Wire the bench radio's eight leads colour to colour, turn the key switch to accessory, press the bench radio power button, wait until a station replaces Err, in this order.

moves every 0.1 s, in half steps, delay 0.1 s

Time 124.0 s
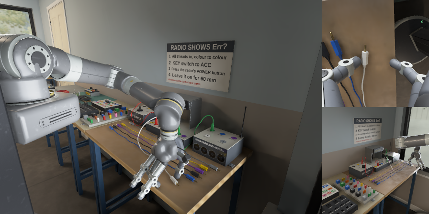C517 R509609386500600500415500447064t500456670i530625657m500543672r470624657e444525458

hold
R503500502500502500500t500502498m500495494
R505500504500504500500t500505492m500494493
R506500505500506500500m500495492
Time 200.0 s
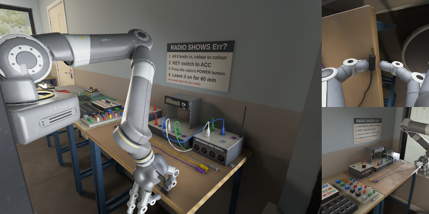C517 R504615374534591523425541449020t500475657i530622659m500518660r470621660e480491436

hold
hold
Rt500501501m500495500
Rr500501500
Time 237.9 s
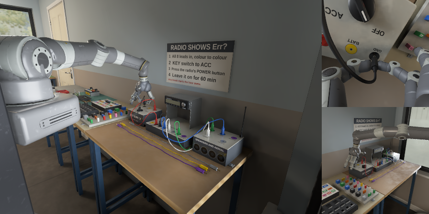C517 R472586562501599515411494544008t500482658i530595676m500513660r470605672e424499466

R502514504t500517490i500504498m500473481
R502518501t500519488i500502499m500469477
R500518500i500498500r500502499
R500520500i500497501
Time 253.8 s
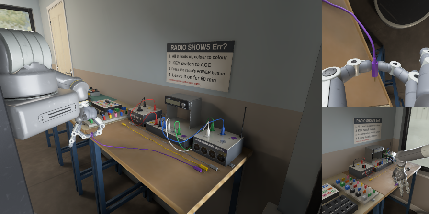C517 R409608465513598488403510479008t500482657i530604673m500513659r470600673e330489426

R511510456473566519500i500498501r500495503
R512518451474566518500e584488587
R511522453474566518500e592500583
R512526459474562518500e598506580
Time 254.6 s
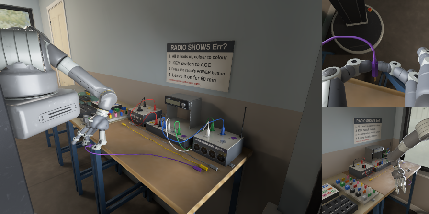C517 R413616451470588463417495556008t500482657i530601674m500513659r470595677e364487456

hold
hold
R510500507
R519500512503500500500
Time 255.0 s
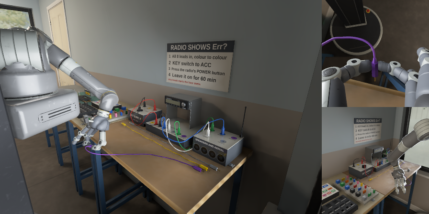C517 R413616451470588463417495556008t500482657i530600674m500513659r470595677e364487456

R519492512510502497500
R511482511519502495500
R507478513525504494500e479472484
R509480512525504494500
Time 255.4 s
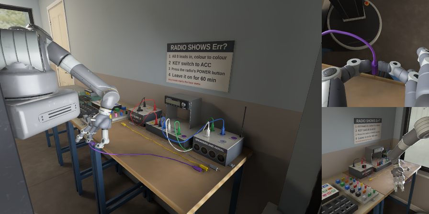C517 R416613454472593475418491557008t500482657i530600674m500513659r470595677e363483455

R510484513524502495500
R512486514524502495500
R513488515524502495500
R513490515524502495500
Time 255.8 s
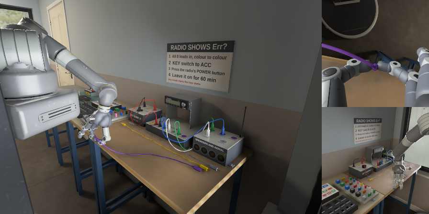C517 R419610458475597493419483556008t500482657i530600674m500513659r470595677e362478453

R512494514524502495500
R510498513524502495500e495500496
R511500511524500495500
R510502510522500494500
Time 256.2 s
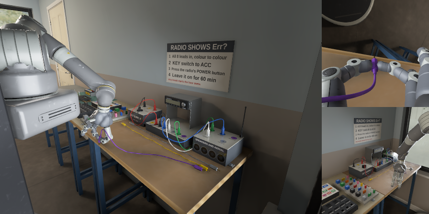C517 R421609461478597509419477553008t500482657i530600674m500513659r470595677e362477452

R507500508514500495500
R505494504506500499500
R504480501
R511466496501498498500
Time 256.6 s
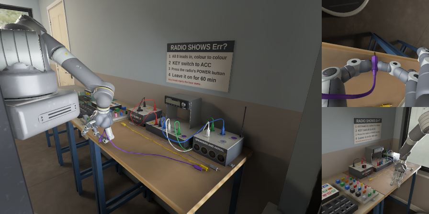C517 R423607462480596517418474551008t500482657i530600674m500513659r470595677e362476452

R532448494504492495500e505474494
R555432494506488495500e517474501
R575422494509484494500e531472509
R586420496509482492500e541472512
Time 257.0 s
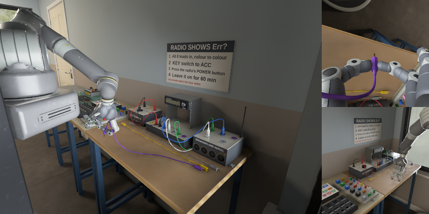C517 R431595462482596520414475544008t500482657i530600674m500513659r470595677e363471451

R589420495510482490500e546474512
R589424495510482490500e550478513
R597438491509482492500e569488522
R607454491509484492500e587498528
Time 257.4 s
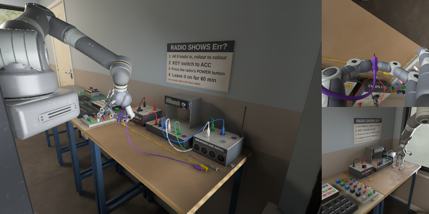C517 R451578460485596525407478529008t500482657i530600674m500513659r470595677e373465454

R614470492510484493500e598508533
R616480490509484492500e607516529
R620484491510484490500e613514521
R619484493510484490500e613508511
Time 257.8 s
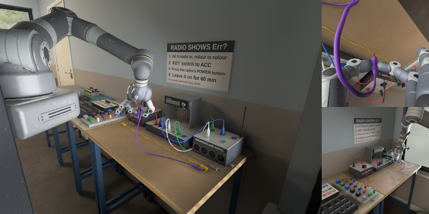C517 R480571458488594531403483514008t500482657i530600674m500513659r470595677e401467462

R619484490509484492500e613510504
R619484490509484492500e611514497
R617484492510486490500e607512489
R617484492510486490500e603512483
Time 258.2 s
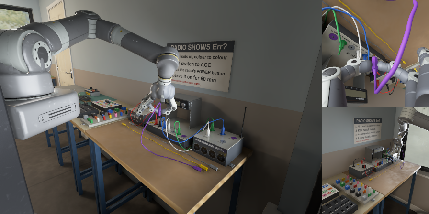C517 R507568457489592536401488500008t500482657i530600674m500513659r470595677e427469461

R616490496509488492500e603516478
R613500504506492495500e598522474
R597522511505496496500e584532476
R573542513e563542483
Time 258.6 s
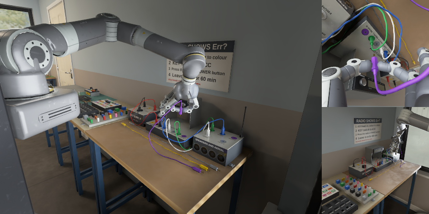C517 R529567457489591540401491492008t500482657i530600674m500513659r470595677e444472457

R540564510
R508576506
R486572505
R478556503
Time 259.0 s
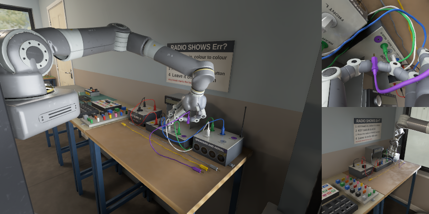C517 R536583459489591541401492492008t500482657i530600674m500513659r470595677e455484455

R478542503498500499500
R484530501e487524510
R492516501
R497506500
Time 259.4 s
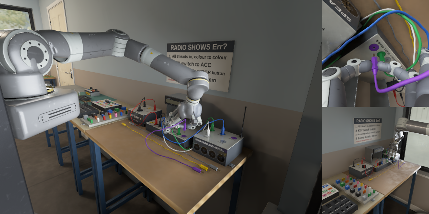C517 R532590459489591540401492492008t500482657i530600674m500513659r470595677e452488457

hold
hold
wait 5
R501504498491500498500
R500510497482500497500
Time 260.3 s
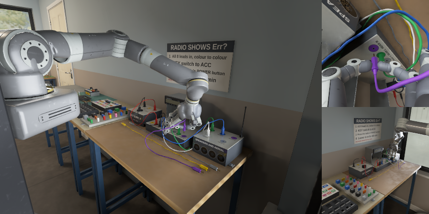C517 R532590459490591540401492492008t500482657i530600674m500513659r470595677e452488457

R498512499487500497500
R498510499
R501508498
R501510498e500514500
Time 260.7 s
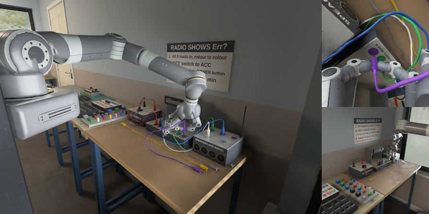C517 R532593458491594532401493493008t500482657i530600674m500513659r470595677e449492458

R500510500
R499508502
hold
hold
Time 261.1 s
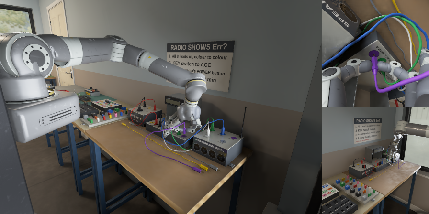C517 R532594458491594532401493493008t500482657i530600674m500513659r470595677e449493459

R500502500
hold
hold
hold
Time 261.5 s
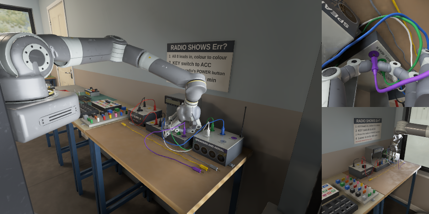C517 R532595458491594532401493493008t500482657i530600674m500513659r470595677e449494459

R500500500
hold
R500502500t500509495i500501499m500485492r500503498
R500510500t500515491i500502499m500476485r500505497
R500516500t500519488i500500499m500471480r500503498
R500518500i500498501r500499500
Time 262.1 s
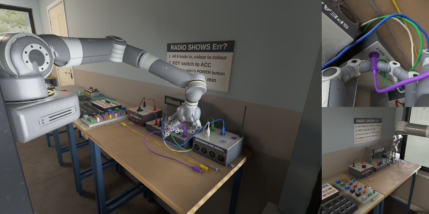C517 R532596458491594532401493493006t500482657i530601674m500512658r470598674e450495458

R500518500t500520488i500497501
R497520500i500495502r500497501
R497524500r500498501
R499526502
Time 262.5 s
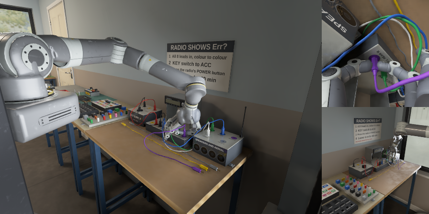C517 R532598458491594532400493493007t500483657i530597675m500513658r470596675e450496458

R497528500
hold
hold
R498518499t500518490
